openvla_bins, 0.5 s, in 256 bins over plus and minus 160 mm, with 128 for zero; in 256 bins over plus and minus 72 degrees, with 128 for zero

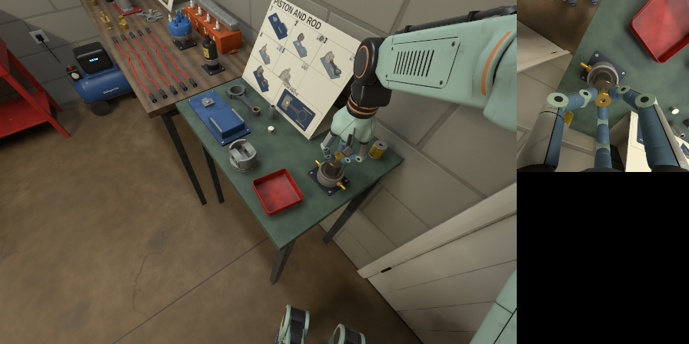R 208 -45 592, 0 55 83, -62 -65 44, 19, tips 0 -18 146, 15 8 146, -15 9 146. Base. Camera 580, 0 -56 -83

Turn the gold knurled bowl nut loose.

128 128 128 128 69 40 8 128 128 128 128 128 128 128 128 128 128 128 128
